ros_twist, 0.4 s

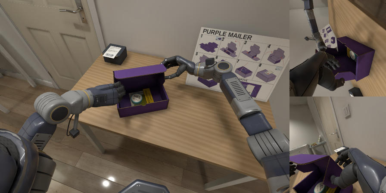R 601 32 943, -34 81 -48, 80 52 30, 41, tips 15 19 124, 21 75 126, 4 75 125, -13 75 122, -27 77 110. L 439 223 941, 81 21 -55, -20 98 7, 35, tips 15 -22 125, 21 -72 126, 4 -72 126, -13 -73 122, -27 -75 110. Base. Head 12 52. Camera 107 16 1385, 60 13 -79, 21 -98 0

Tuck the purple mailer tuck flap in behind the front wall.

right_twist: {linear: {x: 0.000, y: 0.000, z: 0.000}, angular: {x: 0.00, y: 0.00, z: 0.00}}
right_gripper: {position: 0.040}
right_thumb: {thumb_x: -0.001, thumb_y: 0.002, thumb_z: 0.003}
right_index: {index_x: 0.000, index_y: 0.000, index_z: 0.000}
right_middle: {middle_x: 0.000, middle_y: 0.000, middle_z: 0.000}
right_ring: {ring_x: 0.000, ring_y: 0.000, ring_z: 0.000}
right_little: {little_x: 0.000, little_y: 0.000, little_z: 0.000}
left_twist: {linear: {x: -0.023, y: 0.095, z: 0.023}, angular: {x: -0.40, y: 0.35, z: 0.16}}
left_gripper: {position: 0.076}
left_thumb: {thumb_x: 0.000, thumb_y: 0.032, thumb_z: 0.000}
left_index: {index_x: 0.000, index_y: -0.032, index_z: 0.000}
left_middle: {middle_x: 0.000, middle_y: -0.035, middle_z: -0.002}
left_ring: {ring_x: 0.000, ring_y: -0.034, ring_z: 0.000}
left_little: {little_x: -0.001, little_y: -0.031, little_z: -0.004}
cmd_vel: {linear: {x: 0.000, y: 0.000}, angular: {z: 0.000}}
head: {pan: 0.00, tilt: 0.00}
